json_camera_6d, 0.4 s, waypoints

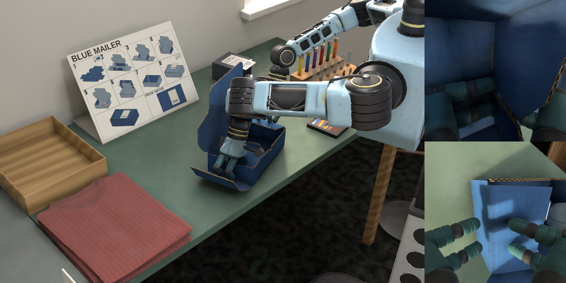R 171 -55 1694, -22 96 18, -43 6 -90, 31, tips 19 -25 110, 19 23 108, -19 25 109, -19 -25 109. L 44 116 1585, -21 95 23, -45 11 -89, 0, tips 19 9 108, 19 -7 105, -19 -7 105, -19 10 108. Base. Camera 1807, 0 -82 -58
{"right": {"position": [0.171, -0.055, 1.694], "rotation": [0.874, 0.277, -0.400, -0.432, 0.064, -0.900], "gripper": 0.031, "thumb": [0.019, -0.025, 0.110], "index": [0.019, 0.023, 0.108], "middle": [-0.019, 0.025, 0.109], "ring": [-0.019, -0.025, 0.109]}, "left": {"position": [0.044, 0.116, 1.585], "rotation": [0.869, 0.289, -0.401, -0.447, 0.112, -0.888], "gripper": 0.000, "thumb": [0.019, 0.009, 0.108], "index": [0.019, -0.007, 0.105], "middle": [-0.019, -0.007, 0.105], "ring": [-0.019, 0.010, 0.108]}, "base": [0.000, 0.000, 0.000]}

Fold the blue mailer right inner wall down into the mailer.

{"right": {"position": [0.164, -0.014, 1.710], "rotation": [0.873, 0.278, -0.401, -0.433, 0.064, -0.899], "gripper": 0.034, "thumb": [0.019, -0.025, 0.110], "index": [0.019, 0.027, 0.110], "middle": [-0.019, 0.026, 0.109], "ring": [-0.019, -0.025, 0.110]}, "left": {"position": [0.043, 0.123, 1.587], "rotation": [0.867, 0.289, -0.407, -0.444, 0.075, -0.893], "gripper": 0.000, "thumb": [0.019, 0.007, 0.106], "index": [0.019, -0.006, 0.106], "middle": [-0.019, -0.005, 0.105], "ring": [-0.019, 0.006, 0.106]}, "base": [0.000, 0.000, 0.000]}
